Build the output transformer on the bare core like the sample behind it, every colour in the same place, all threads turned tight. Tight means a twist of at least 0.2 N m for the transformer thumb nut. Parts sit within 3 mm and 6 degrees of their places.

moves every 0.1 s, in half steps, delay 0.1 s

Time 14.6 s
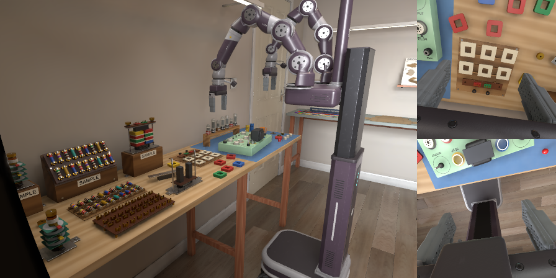C515 R593526652500600500563500578094e634416635 L512550599500600500437500423094e551437575

B495480421
B495480420
B495480420
B496480421
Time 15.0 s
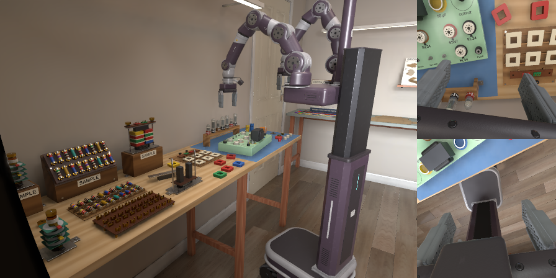C515 R620526667500600500580500561094e655416641 L529549635500600500420500440094e560437603

B496480423
B495481426
B495482430
B496483434
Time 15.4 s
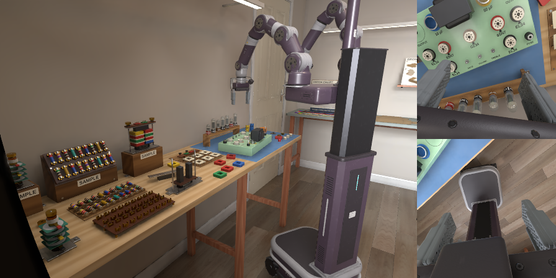C515 R648526676500600500591500540094e676416642 L552549666500600500408500460094e575437627

B497485440
B498487447
B498488455
B498490463
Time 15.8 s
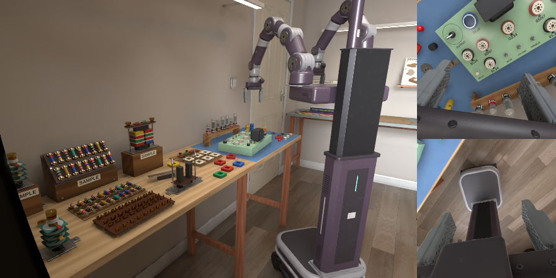C515 R671526677500600500597500524094e693416639 L574549684500600500403500477094e590437643

B498493471
B499495480
B500497489
hold
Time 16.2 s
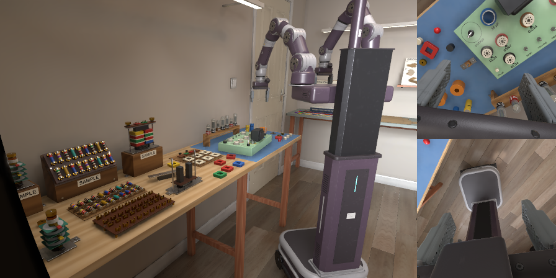C515 R681526676500600500599500516094e701416636 L585549691500600500401500485094e599437650

hold
hold
hold
hold
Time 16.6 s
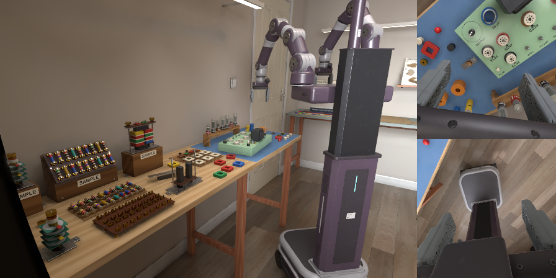C515 R680526677500600500599500516094e701416636 L584550692500600500401500485094e600437651

hold
hold
hold
hold
R501506497e500508500 L501506497e500508500
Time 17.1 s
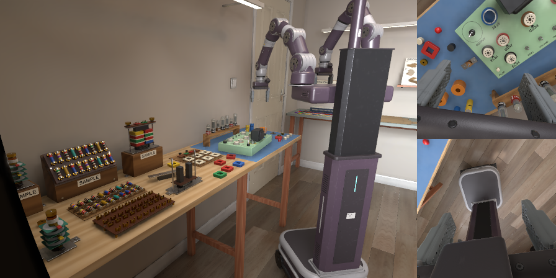C515 R681526677500600500599500516094e701416636 L585549692500600500401500485094e600437651

R501520497e500522500 L501520497e500522500
R501536497e499536503 L501536497e501538502
R502548499e496544506 L502546499e500546504
R502550499e496546506 L502548499e500546504
